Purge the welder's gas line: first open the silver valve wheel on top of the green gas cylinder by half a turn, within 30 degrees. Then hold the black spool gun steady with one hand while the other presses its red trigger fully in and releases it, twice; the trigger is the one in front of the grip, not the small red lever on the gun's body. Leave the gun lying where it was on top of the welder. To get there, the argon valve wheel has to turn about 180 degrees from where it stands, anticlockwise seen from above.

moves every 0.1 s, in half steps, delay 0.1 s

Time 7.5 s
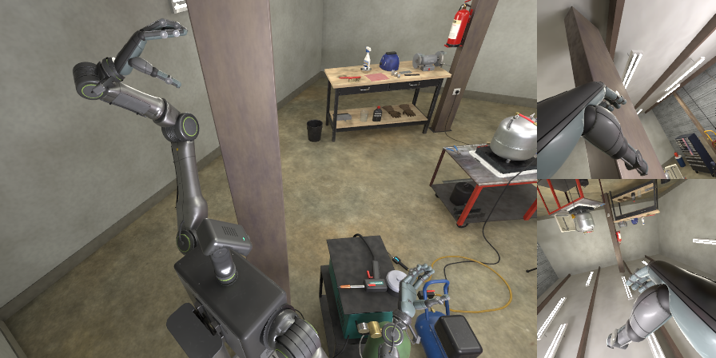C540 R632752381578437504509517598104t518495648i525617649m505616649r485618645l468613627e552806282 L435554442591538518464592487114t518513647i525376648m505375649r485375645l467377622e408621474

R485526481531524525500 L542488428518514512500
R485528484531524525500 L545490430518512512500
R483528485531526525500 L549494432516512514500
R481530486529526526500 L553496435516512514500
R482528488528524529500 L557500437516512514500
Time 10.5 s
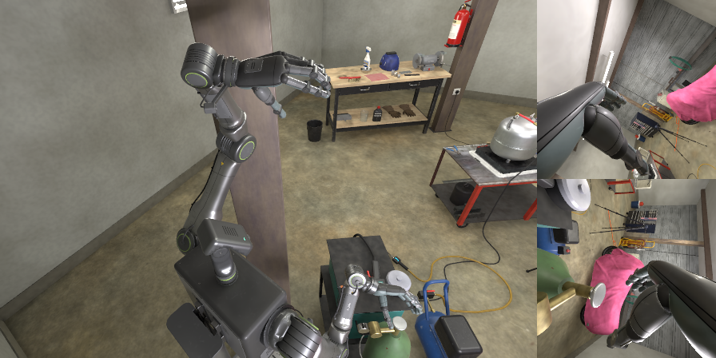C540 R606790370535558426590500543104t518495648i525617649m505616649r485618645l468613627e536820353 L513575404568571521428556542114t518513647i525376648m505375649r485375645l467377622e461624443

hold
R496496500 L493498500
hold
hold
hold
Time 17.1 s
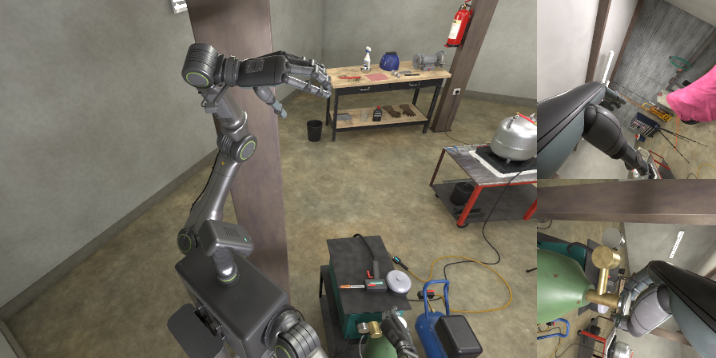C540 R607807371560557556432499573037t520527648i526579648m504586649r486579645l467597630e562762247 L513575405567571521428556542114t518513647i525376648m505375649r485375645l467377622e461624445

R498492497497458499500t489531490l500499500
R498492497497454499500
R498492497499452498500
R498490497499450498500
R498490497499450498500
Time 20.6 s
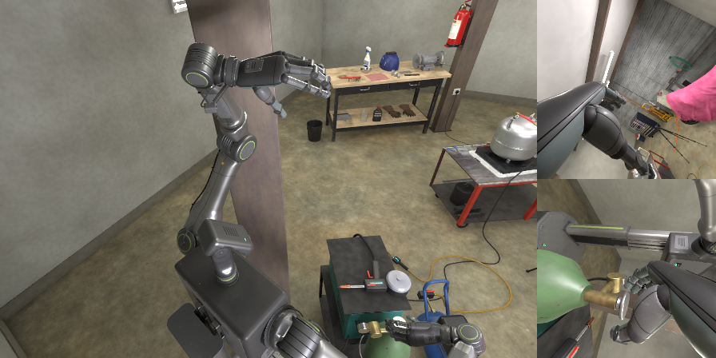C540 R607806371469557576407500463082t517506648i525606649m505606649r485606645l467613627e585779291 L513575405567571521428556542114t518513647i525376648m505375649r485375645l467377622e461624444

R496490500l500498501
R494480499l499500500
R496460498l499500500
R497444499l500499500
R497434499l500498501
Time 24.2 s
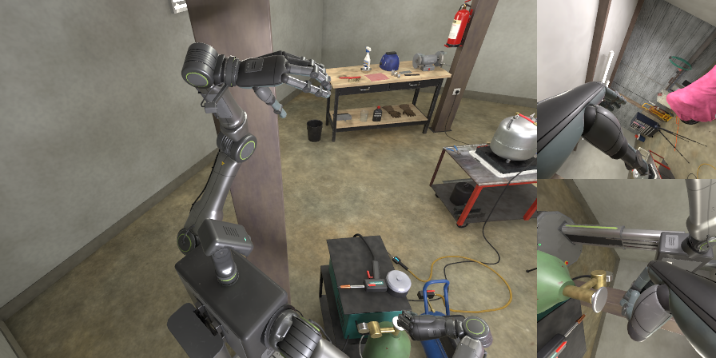C540 R607792371469557576407500463000t525553596i520560649m507552589r488548580l474546573e588772288 L513575405567571521428556542114t518513647i525376648m505376649r485375645l467377622e461624444

R500498512497504499500 L547532525505502508500t500491501i500509501m500510500r500509500l500507504
R504500517496506500500 L568546535508504512500t500490500i500510500m500510500r500510500l500506503
R506500517496506500500 L582558535509506513500t500490500i500510500m500510500r500510500l501507503
R505500518494506502500 L592570531513510516500t500490500i500510500m500510500r500511500l500507503
R505500518493506500500 L594578527513510516500t500489500i500510500m500511500r500511500l500508502
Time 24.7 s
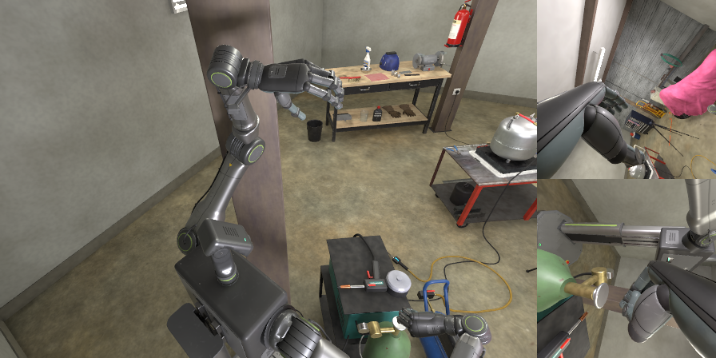C540 R609793374472559575406499466000t525553595i521557648m507552589r488547579l474546571e589773291 L528585412562575523425547547086t518497648i525393650m505392649r485392645l467390629e470631447

R503502519493506500500 L592584524513512516500t500494500i500503500m500501500r500505500l500504501
R504502521493508500500 L587588525511512517500t500493500i500502500m500502500r500504500l500504500
R504502524491508501500 L586590526511512517500t500501500i500499500m500501500r500501500
R504504524491508501500 L583590525508512516500t500499500i500503500m500505500r500504500l500503500
R505504526491508501500 L578590526507512515500t500498500m500505500l500502500
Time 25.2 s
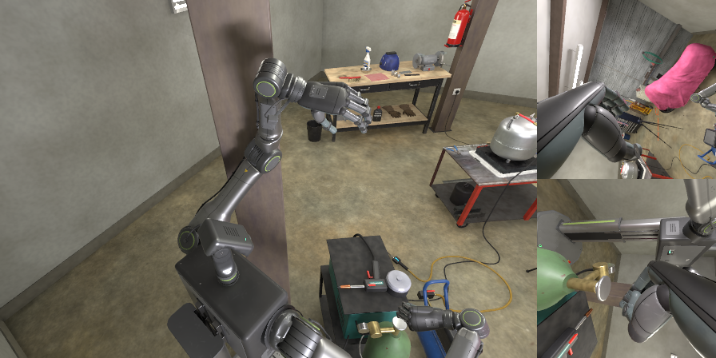C540 R610794379475564573404496471000t525553595i521557648m507552589r488547579l474546571e590774296 L549605417554581524425532558074t518490648i525398650m505398649r485399645l467397630e483644450

R505506526491508501500 L570586524507512515500r500502500
R504506528491508501500 L561580520508512512500t500497500m500501500
R504506528490510499500 L551572520507512510500t500484498i500507499m500504499
R504506528488510500500 L544564517505510508500t499500500i500501500m500501500
R504506528488510500500 L537558517504510507500t500504500i500500499
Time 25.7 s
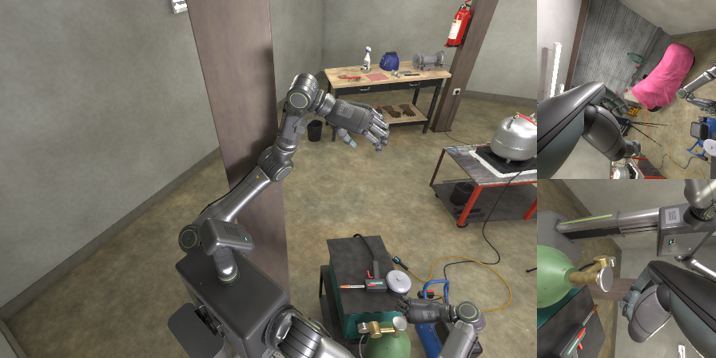C540 R612796384479568570403494477000t525553595i521557648m507552589r488547579l474546571e590776301 L562621422548584524428523565058t518479648i525404649m505403649r485401645l467399630e491654452

R504508528488510500500 L533554514503508505500i500498500
R504508528488510500500 L530552514502508506500m500499500
R505508530488510500500 L530552517502508506500
R506510532488508500500 L528552518502508506500
R505510533488508500500 L528552518502508506500
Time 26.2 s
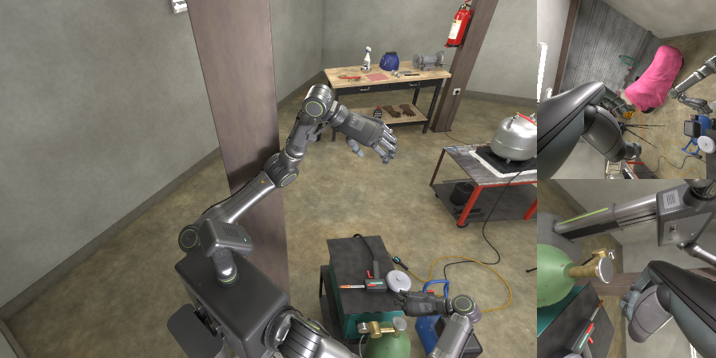C540 R614799390484575564401491486000t525553595i521557648m507552589r488547579l474546571e591779310 L571635425545586523431517571067t518487648i525402649m505402649r485401645l467399630e497664454

R505508533488510500500 L526552519502508506500
R503508531488510500500 L525552517502508506500
R504508528488510500500 L524552515502508506500
R504508528488510500500 L523552514503508505500
R501508528488510500500 L522552512502508503500
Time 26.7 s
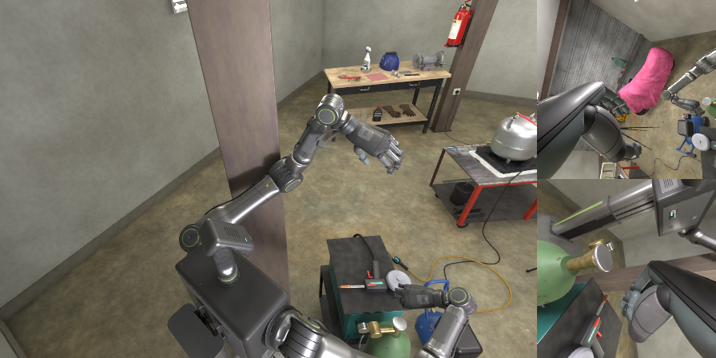C540 R616802397487580558401489494000t525553595i521557648m507552589r488547579l474546571e591780317 L577646428542588521435513575067t518487648i525402649m505402649r485401645l467399630e500672455

R502506529488510500500 L521554510500508504500
R504504528488510500500 L520552509500508504500
R503506527488510500500 L518550510500508504500
R505508526488510500500 L519550507502508503500
R505506526488510500500 L519554507500508504500
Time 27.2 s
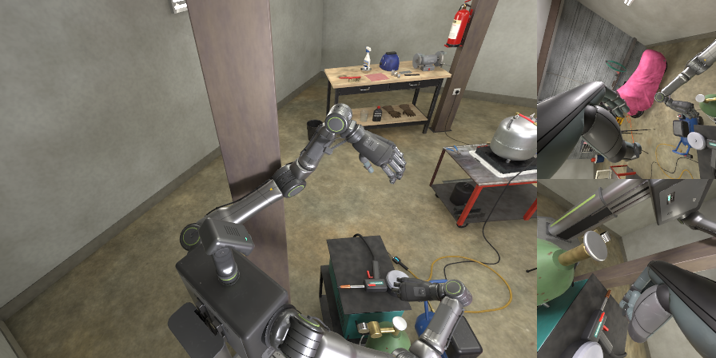C540 R618804403491585552401488502000t525553595i521557648m507552589r488547579l474546571e592781324 L583658431541589520439510579067t518487648i525402649m505402649r485401645l467399630e503680455

R503506527488512500500 L519556507500510504500
R503506527488512500500 L521562510502510506500
R504504528488512500500 L521566510502510506500
R504504528488510500500 L521572510500510504500
R504506528488512500500 L521578510500512504500
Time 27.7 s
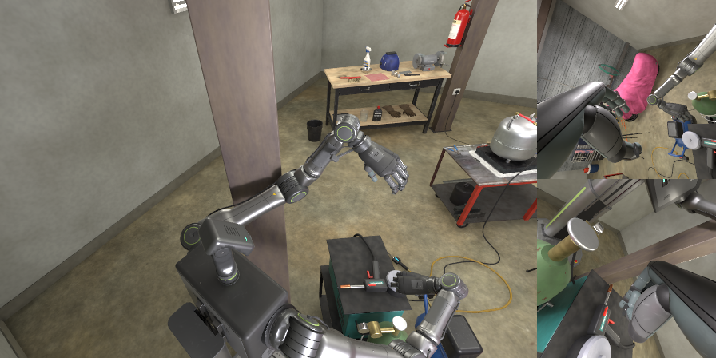C540 R620806408494589544401488511000t525553595i521557648m507552589r488547579l474546571e591781332 L588672432538591517445507583067t518487648i525402649m505402649r485401645l467399630e506689456

R504504528488512500500 L522584512500514504500
R504504528488512500500 L524590511500514504500
R501504528489512502500 L523596509499516506500
R504504528488512500500 L522604512499516506500
R504504528487512501500 L520610513499516506500
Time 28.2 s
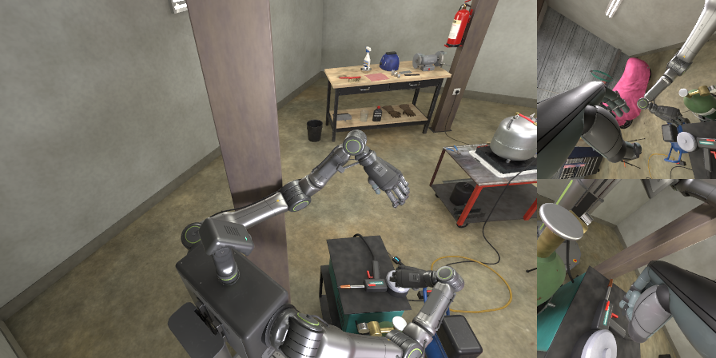C540 R621808414496593538403488520000t525553595i521557648m507552589r488547579l474546571e591781338 L594690435537592514453506588067t518487648i525402649m505402649r485401645l467399630e508700456

R502504529487512501500 L519616514498516504500
R502502529487514501500 L517622515497518502500
R501504531488514500500 L513626513497518502500
R501504531488514500500 L510630512497518502500
R501504531488514500500 L507630510495518503500
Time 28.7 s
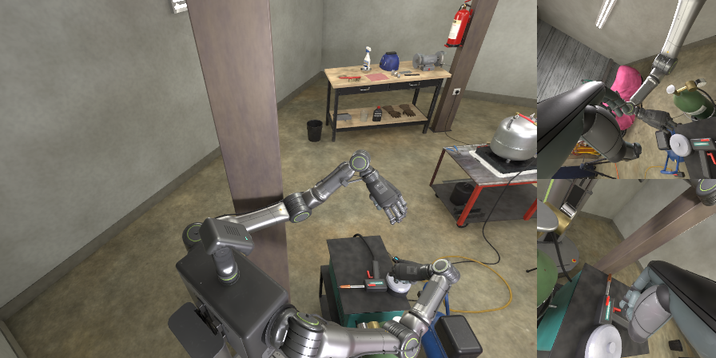C540 R622810420498596528405489531000t525553595i521557648m507552589r488547579l474546571e591779346 L599717438535593507465506593067t518487648i525402649m505402649r485401645l467399630e509717456

R501504531487514501500 L504632509494518502500
R500504533487514501500 L499630510494516502500
R498504534487514501500 L497630509494516499500
R497506535486514500500 L493628507494516499500
R495506537486516500500 L488628508494516499500
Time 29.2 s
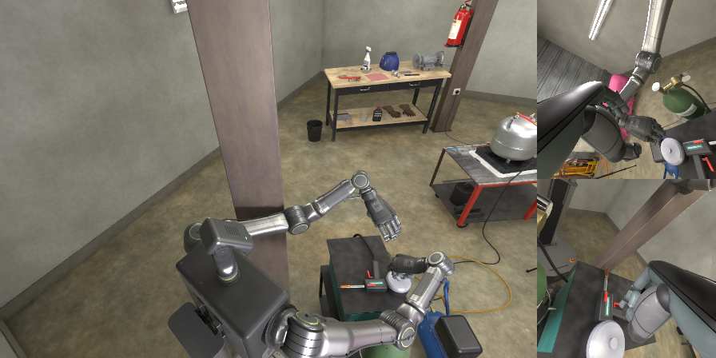C540 R623812427499598519409491542000t525553595i521557648m507552589r488547579l474546571e590778354 L600746439535594499477510597067t518487648i525402649m505402649r485401645l467399630e508736455

R493508538484516501500 L485628507493514500500
R492510539484516501500 L483628506492514498500
R490512540483516499500 L479626504493512497500
R488514541483518499500 L474626505493512497500
R485514543483518496500 L470624505493510497500
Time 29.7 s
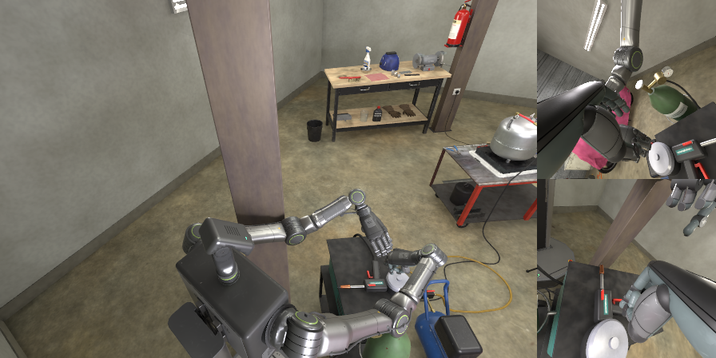C540 R622815436500600505416497554000t525553595i521557648m507552589r488547579l474546571e588775366 L597778441536593489489516598067t518487648i525402649m505402649r485401645l467399630e503756454

R481516544483518496500 L467624505492510495500
R475518547483516496500 L464624504492510495500
R473520546481518496500 L462622503492510495500
R467524548480518494500 L459616503495508496500
R463526550481518493500 L457612507495508496500
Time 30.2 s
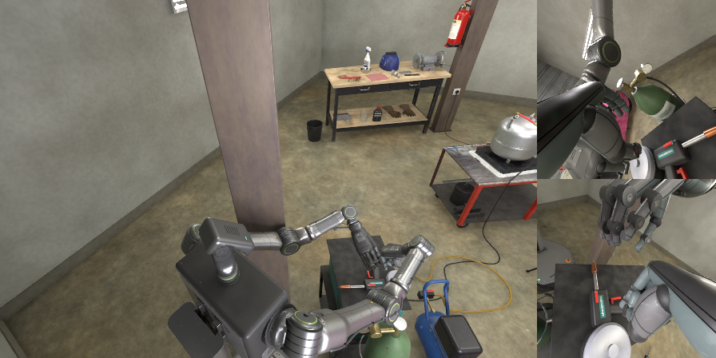C540 R618820445502599490424508565000t525553595i521557648m507552589r488547579l474546571e583774376 L591805441538591481497522598067t518487648i525402649m505402649r485401645l467399630e496772452

R460528549482516490500 L455606508495506496500
R458528546482516490500 L453598509495504496500
R456528545484514489500 L457586507496504498500
R456524543486514490500 L460574504498504497500
R456524538486512490500 L471556502
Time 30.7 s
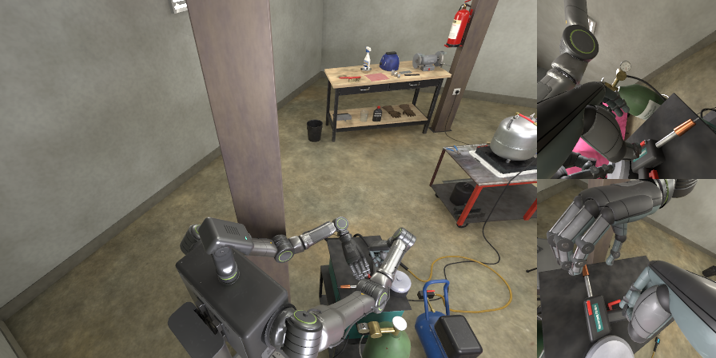C540 R610827455506597476433522571000t525553595i521557648m507552589r488547579l474546571e575776387 L582826443539589477501525597067t518487648i525402649m505402649r485401645l467399630e488783451

R456522535488512489500 L479532501
R453522535489510490500 L490510499500500500500
R455520534491510489500
R462516527492508491500
R475508516
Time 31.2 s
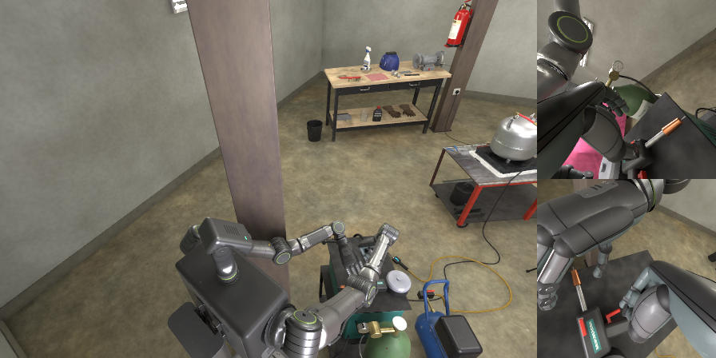C540 R601832462511594468441533574000t525553595i521557648m507552589r488547579l474546571e567778394 L581830443540589476502525597067t518487648i525402649m505402649r485401645l467399630e487785451

hold
hold
hold
hold
hold
L494496499
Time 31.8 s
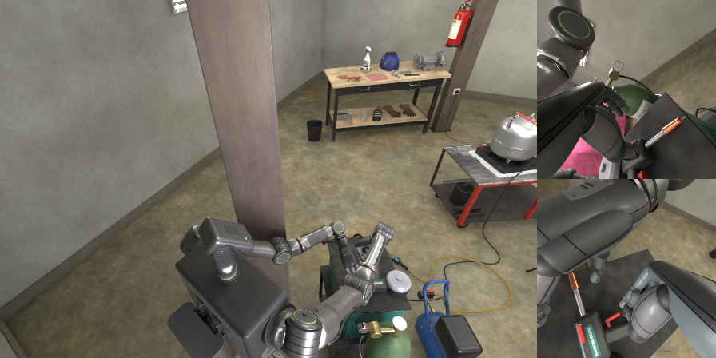C540 R600833462512594467442534574000t525553595i521557648m507552589r488547579l474546571e565779394 L581830443540589476502525597067t518487648i525402649m505402649r485401645l467399630e487785451

L493496497
L493496497
hold
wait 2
R496506498e502498506 L494506499e505496508
R494522499e502512506 L494522499e505512508
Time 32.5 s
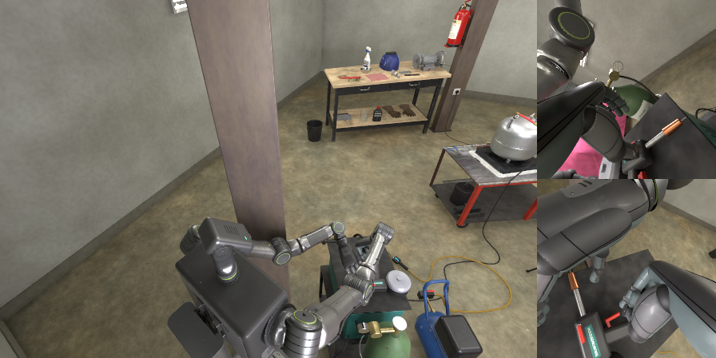C540 R600833462512594467442534574000t525553595i521557648m507552589r488547579l474546571e566779394 L580830442540589476502525597067t518487648i525402649m505402649r485401645l467399630e487785450

R494538499e502528506 L496538500e505528508
R496546500e503538508 L496546500e505538508
R497540499e504534507 L496540500e505536508
R497524499e504518507 L496524500e505520508
hold
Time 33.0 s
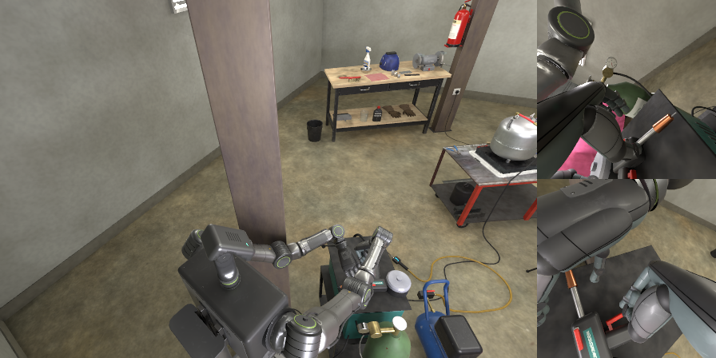C540 R600842463512594467442534574000t525553595i521557648m507552589r488547579l474546571e565787394 L580839443540589476502525597067t518487648i525402649m505402649r485401645l467399630e486794450

hold
hold
hold
hold
R498512494 L496516498t500499500i500501500m500501500r500501500l500502500
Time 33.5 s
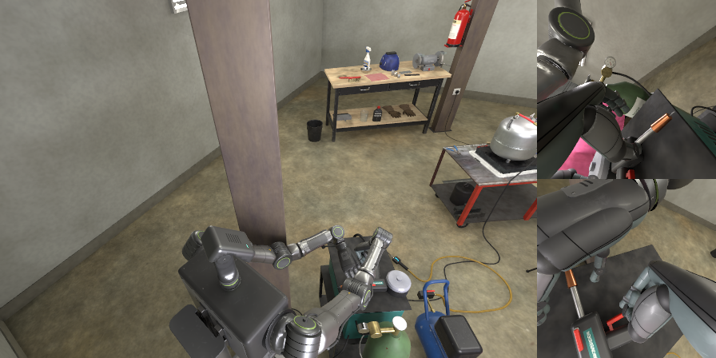C540 R600842462512594467442534574000t525553595i521557648m507552589r488547579l474546571e565788394 L580839443540589476502525597067t518487648i525402649m505402649r485401645l467399630e487794451

R500528488 L497536495t500495500i500505500m500504500r500505500l500505500
R501544483502500499500 L495552492m500505500l500506500
R501548483 L495556492t500495500i500505500m500505500r500505500l500506500
R501546483 L495550492t500496500i500505500m500505500r500505500l500506500
R499538484 L496544493t500496500i500505500m500505500r500505500l500506500
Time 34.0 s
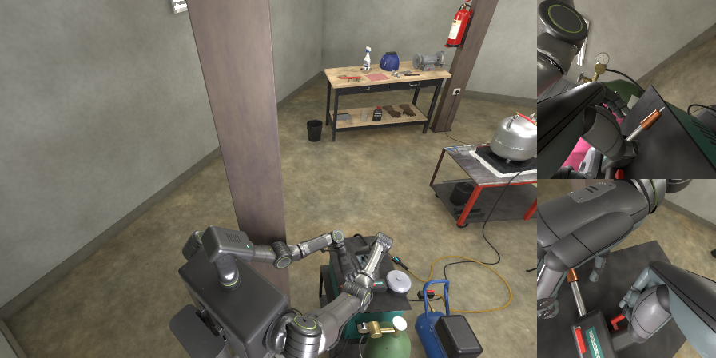C540 R601851460512594467442533575000t525553595i521557648m507552589r488547579l474546571e565791392 L580850441540589476502525597054t518481648i525409649m505408649r485408645l467407630e487793451

R500528488 L494532494t500496500i500505500m500505500r500505500l500506500
R499520491 L493524497t500496500i500505500m500505500r500505500l500506500
L493512497t500496500i500505500m500505500r500505500l500505500
Lt499496500i500505500m500505500r500505500l500505500
R496498498 Lt499496500i500505500m500505500r500505500l500505500
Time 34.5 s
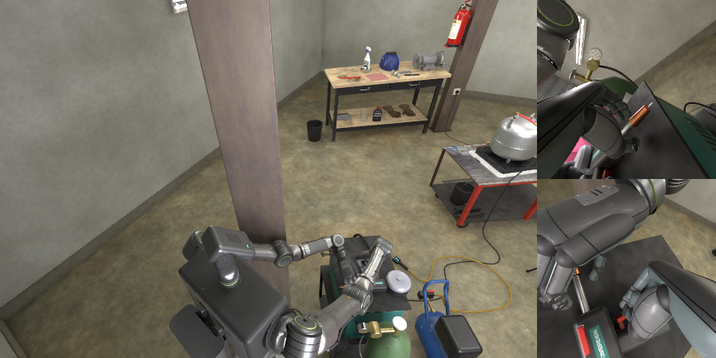C540 R602855458512594468442533575000t525553595i521557648m507552589r488547579l474546571e565792391 L580855441540589476502525597040t518475648i525417649m505416649r485416645l467416630e488792451

Lt500495500i500505500m500505500r500505500l500505500
Lt500495500i500505500m500505500r500505500l500505500
Lt500495500i500505500m500505500r500505500l500505500
Lt500495500i500505500m500505500r500505500l500505500
Lt500495500i500505500m500505500r500505500l500505500
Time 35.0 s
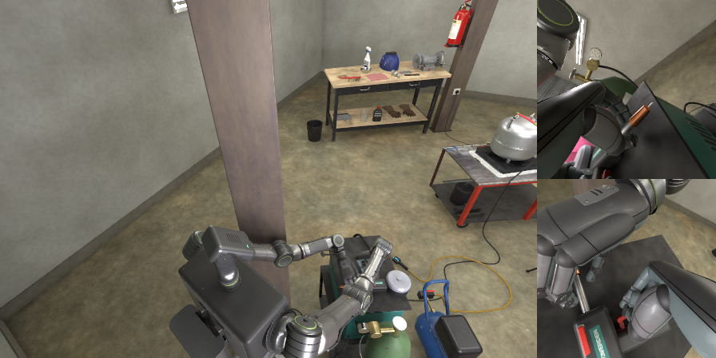C540 R602855458512594468442533575000t525553595i521557648m507552589r488547579l474546571e565792391 L580855441540589476502525597027t518469648i525424649m505424649r485423645l467424630e488792451

Lt500495500i500505500m500505500r500505500l500505500
Lt500495500i500506500m500505500r500505500l500505500
Lt500495500i500506500m500505500r500505500l501505500
Lt500495500i500501500m500505500r500505500l501505500
Lt500494500i500500499m500505500r500505500l500505500
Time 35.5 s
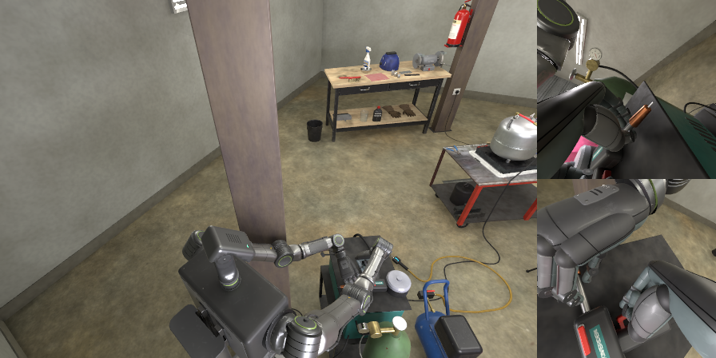C540 R602855458512594468442533575000t525553595i521557648m507552589r488547579l474546571e565792391 L580855441540589476502525597011t518460648i525430650m505432649r485432645l467433630e488792451

Lt500494500m500500499r500505500
Lt500492497i500508498m500503498r500505500
R497498499 Lt501484494i500513497m500506497
R506496498501500502500 Lt502478491i499517495m500509497
R515496497
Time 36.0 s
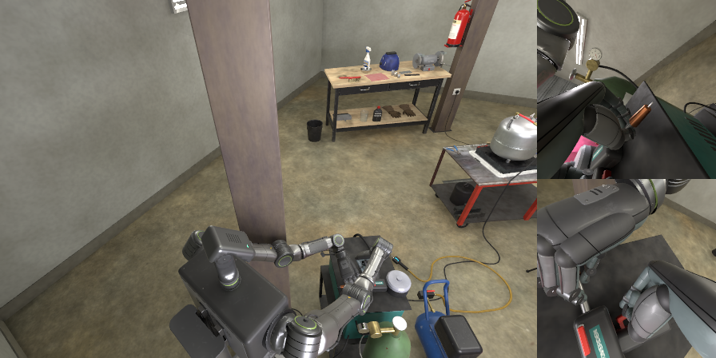C540 R602856458512594468442533575000t525553595i521557648m507552589r488547579l474546571e565791391 L580855441540589476502525597007t518457648i525431650m505433649r485438645l467436630e488792451

R522496498 L490496499t502477491i499516494r500501500l500501500
R522496498500502500500
R519496497 L488496500
R518496495 L487498499
R512496497
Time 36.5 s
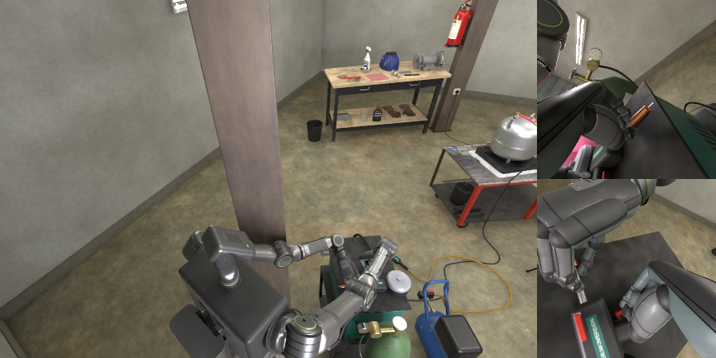C540 R607856458511594467442532575000t525553595i520558649m507552589r488547579l474546571e568786393 L580855441540589477501525597007t518458648i526432650m504434649r485439645l467437630e488793451

hold
L488498496498502501500
hold
Ri500497499 Lt504475491i499514495
hold
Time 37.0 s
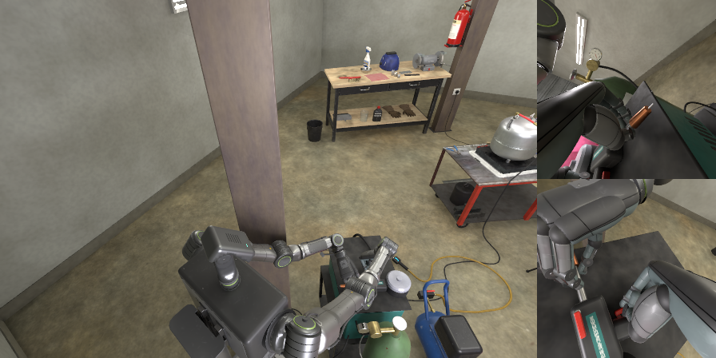C540 R607856458510594467442532575000t525553595i520559649m507552589r488547579l474546571e569785393 L580855441540588476502525597007t517458648i525433650m504434649r485439645l467437630e488792451

hold
R495496496i500496499 L492498495
R483496496 L495498496
R473498499
R468498499i500496499
R475496497i500496499 L494498494
Ri500499500
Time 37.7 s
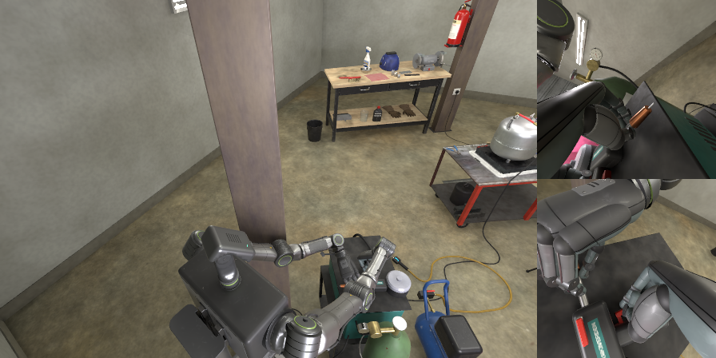C540 R604855458511594468443533575000t525553595i521556648m507552589r488547579l474546571e566789392 L580855441540588476502526597007t518458648i526433650m504434649r485439645l467437630e488791452

R496496498i500502501
R507496500
R516498499 L492498495
R522496498 L491498497
R521496496 L488498496
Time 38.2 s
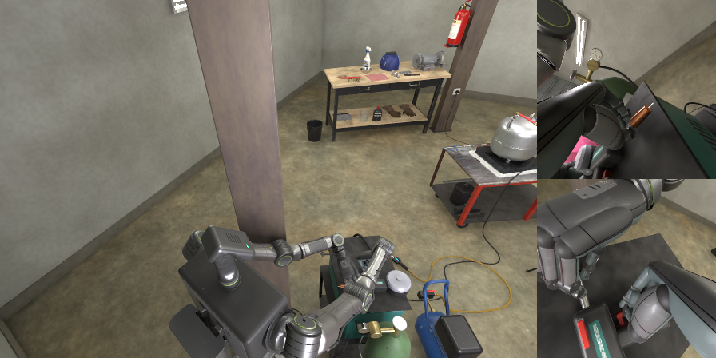C540 R605856458511594468443533575000t525553595i521557648m507552589r488547579l474546571e567788392 L580855441540589476502525597007t518458648i526433650m505434649r485439645l467437630e488792451

R518496495
R512496497 L488498496
hold
Ri499498499
hold
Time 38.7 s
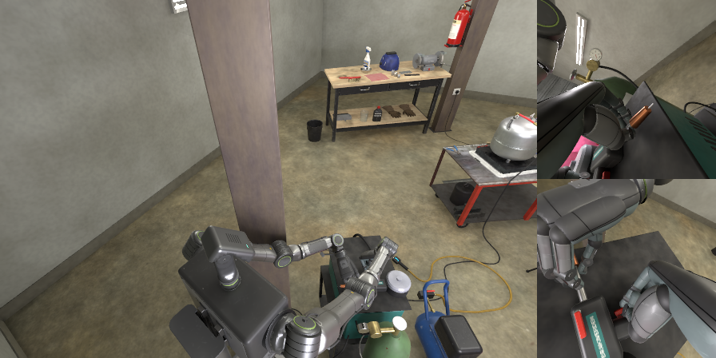C540 R607855458510594467442532575000t525553595i521559649m507552589r488547579l474546571e569785393 L580855441540588476502525597007t517458648i525433650m504434649r485439645l467437630e488792451

Ri499497499
Ri499499500
Ri500498500
Ri500497499
R502496496i500496499 Lt505475490
R493496497 L492498495
R482498498 L494498494
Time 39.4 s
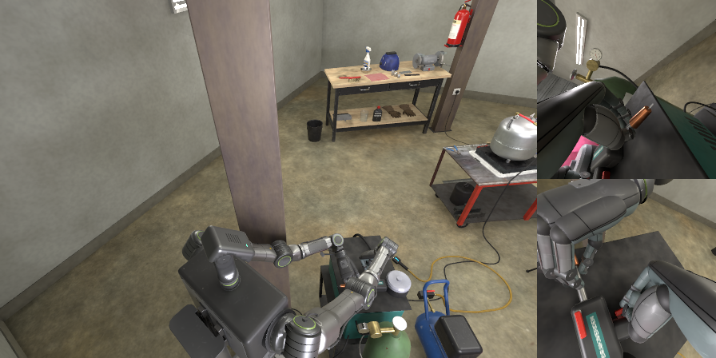C540 R607855458510594467442532575000t525553595i520558649m507552589r488547579l474546571e568786393 L580855441540588476502525597007t517458648i525433650m504434649r485439645l467437630e488792451

R475496497i500496499 L494498494
R469496496 L494498494
R472496497
R475498497i499500500
Ri499502501
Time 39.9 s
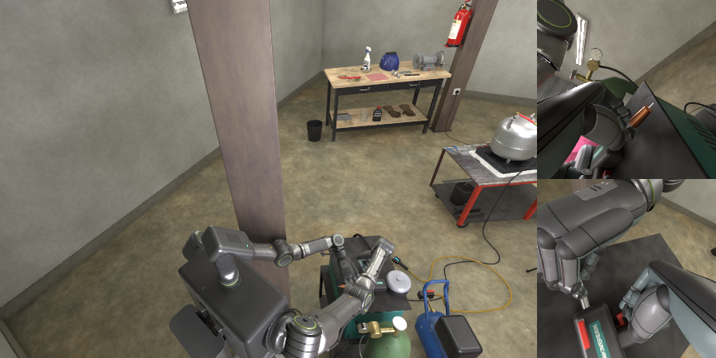C540 R603855458511594468443533575000t525553595i521554647m507552589r488547579l474546571e565792391 L580855441540588476502525597006t518458648i526433650m505435649r485439645l467437630e489791452

Ri500502501 Lt504475491i498515494
hold
hold
Ri500501500 Lt502487496i500508497m500503499
Lt501500500i501500500m500501500
Li501499500m500499500r500499500l500499500
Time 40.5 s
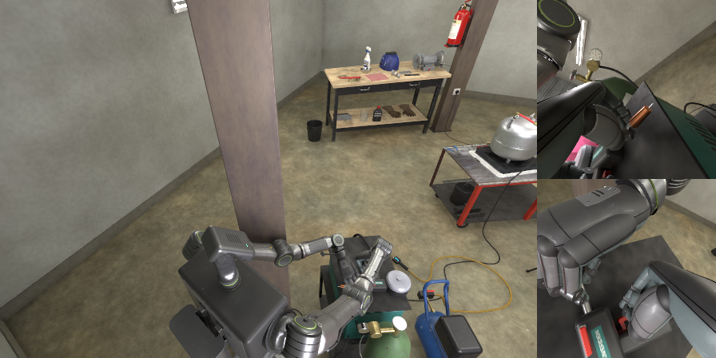C540 R601855458511594468443533575000t525553595i521556648m507552589r488547579l474546571e565792391 L580855441540588476502526597007t518459648i525432650m504434649r485439645l467437630e489791452

Ri500499500 Lt500500499i500499500
Ri499500500 Lt500500499i500499500m500498500r500498500l500498500
Li500499500r500498500l500498500
Lt500504500i500495500m500494500r500494500l500494500
R494496499i500502501 Lt500508500i500491499m500489500r500488500l500489500
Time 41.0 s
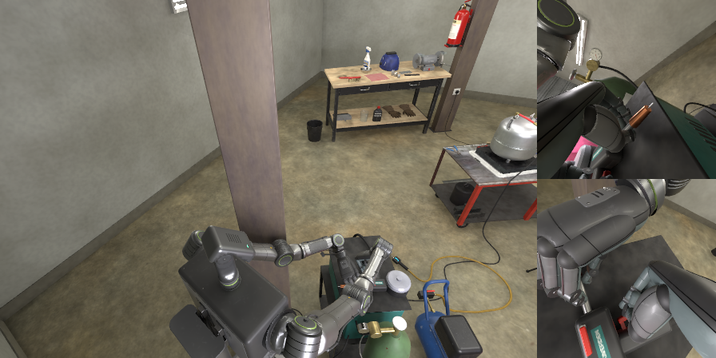C540 R601856458511594468443533575000t525553595i521555647m507552589r488547579l474546571e565792391 L580855441540589476502526597012t518461647i525430650m504432649r485437645l467435630e489791452

Lt500510500i500490499m500488500r500483500l500485500
Lt500510500i500490499m500489500r500488500l500488500
Lt500505500r500490500l501489500
hold
hold
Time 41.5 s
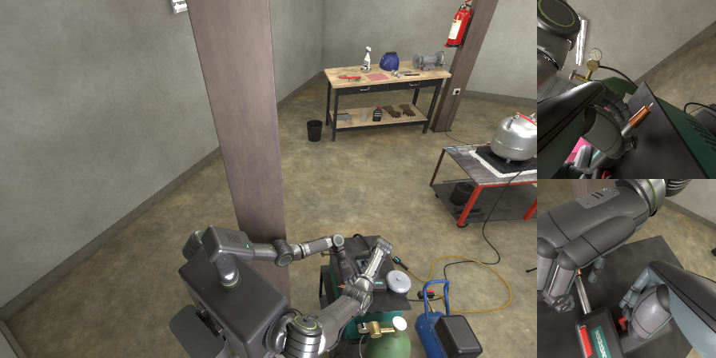C540 R601855458511594468443533575000t525553595i521557648m507552589r488547579l474546571e565792391 L580855441540589476502526597039t518473648i525417649m504416649r485417645l467414630e489791452

Ll500499500
R494490502 L494486499t500499500
R490474507 L494468502
R485452510 L493446504
R480430510 L492424505
R478416507 L487412506
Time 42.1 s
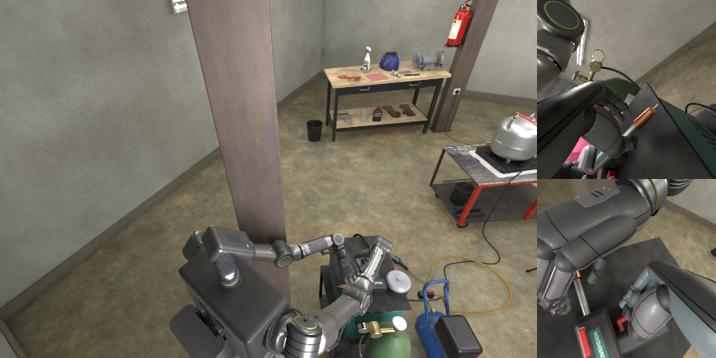C540 R600851459511594468443533575000t525553595i521557648m507552589r488547579l474546571e564792391 L580850442540589476502525597038t518472648i525416649m504416649r485416645l467414630e487794451

R481408503 L486406504
R483406496 L482406502
R486404490 L479408501
R489412486 L478418500
R490426485 L480432499
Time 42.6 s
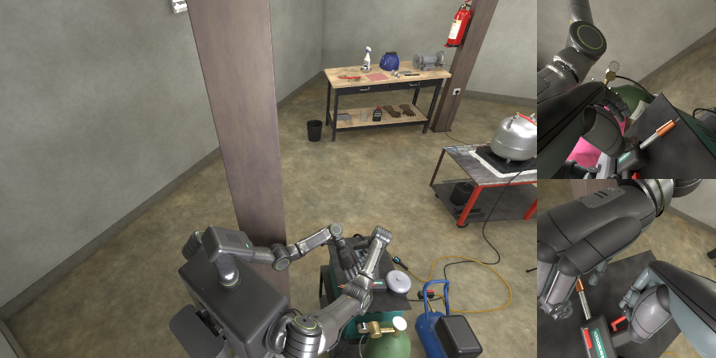C540 R597833459512594468443532575000t525553595i521557648m507552589r488547579l474546571e565792391 L578832443540588476502525597038t518472648i525416649m504416649r485416645l467414630e485797450

R492450488 L484454498
R496472493 L490474499
R496488498 L494490499
hold
hold
